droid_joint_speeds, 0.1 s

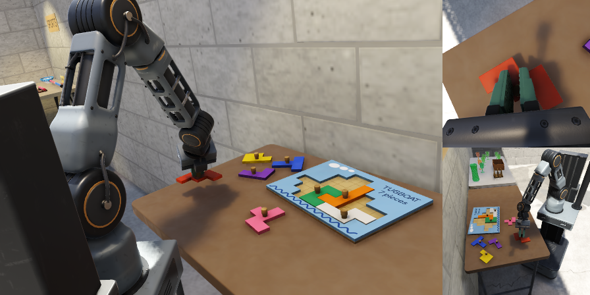R joints 22 23 127 -92 -27 -127, 496 -87 85, 57 26 -78, 41 -91 -1, 13. Torso joints 448. Base. Camera -474 -359 502, 92 18 -34, 13 -98 -16

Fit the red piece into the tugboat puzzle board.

[0.13, -0.04, -0.03, 0.15, 0.36, 0.39, 1.00, 0.000, 0.000, 0.000, 0.00]
